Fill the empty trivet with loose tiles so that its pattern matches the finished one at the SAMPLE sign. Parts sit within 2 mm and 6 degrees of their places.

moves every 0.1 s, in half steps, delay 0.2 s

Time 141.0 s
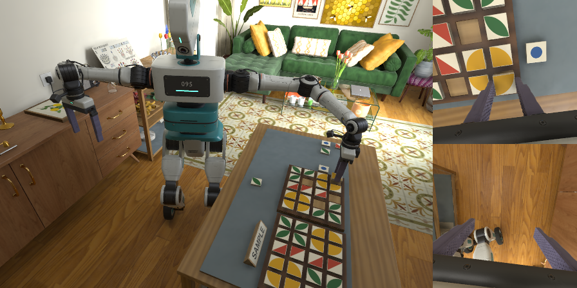C535 R369649471500600500411500546128e333603534 L640696467500600500537500593044e607613532

L499514502
L500510500
hold
hold
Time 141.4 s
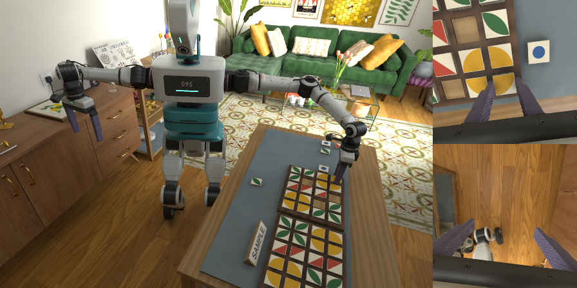C535 R369649471500600500411500546128e333603534 L640699467500600500537500593044e607613531

hold
L500500500500500500510
L500500500500500500503
hold
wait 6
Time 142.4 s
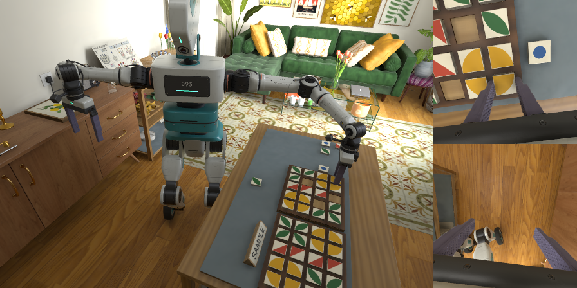C535 R369649471500600500411500546128e333603534 L640699467500600500537500593047e607613531

hold
L500490500
L500480500
L499474502
L493472501500500500508
